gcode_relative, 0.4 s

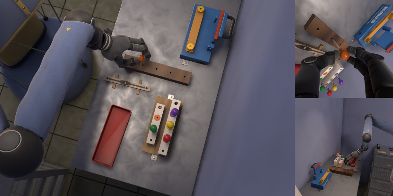R 613 169 920, 54 32 -78, 32 78 54, 17, tips 0 -21 176, 15 18 178, -15 19 178. Base. Camera 871 -127 2225, -11 14 -98, 81 59 -1

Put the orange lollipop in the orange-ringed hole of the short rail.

G91 G1 X0.4 Y-0.3 Z2.6 A0.0 B0.0 C0.0 S2.2
